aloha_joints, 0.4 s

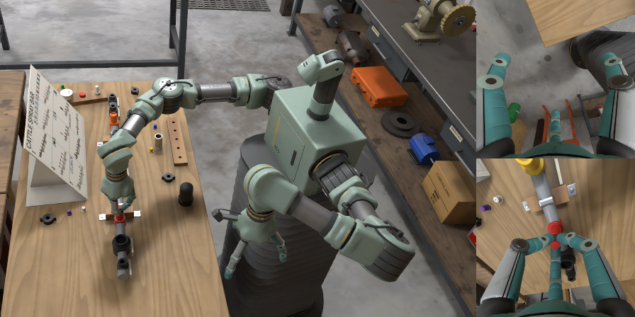R joints 94 11 -97 61 -117 105 74, 611 -65 994, 0 0 -100, -54 84 0, 6, tips 0 -11 146, 10 5 146, -9 5 146. L joints 143 59 -115 111 -103 125 -85, 381 328 1214, 0 0 -100, 0 -100 0, 142, tips 0 82 147, 71 -41 147, -71 -41 147. Torso joints 398. Base. Camera 768 856 2154, -36 -61 -70, -91 39 13
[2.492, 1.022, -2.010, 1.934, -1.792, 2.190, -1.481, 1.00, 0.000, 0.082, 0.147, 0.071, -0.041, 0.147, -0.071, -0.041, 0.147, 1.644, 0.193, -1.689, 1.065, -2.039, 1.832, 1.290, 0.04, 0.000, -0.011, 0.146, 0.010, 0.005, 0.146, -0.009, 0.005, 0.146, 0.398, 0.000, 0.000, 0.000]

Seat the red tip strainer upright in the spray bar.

[2.492, 1.022, -2.010, 1.934, -1.792, 2.190, -1.481, 1.00, 0.000, 0.082, 0.147, 0.071, -0.041, 0.147, -0.071, -0.041, 0.147, 1.645, 0.195, -1.689, 1.066, -2.039, 1.833, 1.290, 0.11, 0.000, -0.017, 0.147, 0.014, 0.008, 0.146, -0.014, 0.008, 0.146, 0.398, 0.000, 0.000, 0.000]
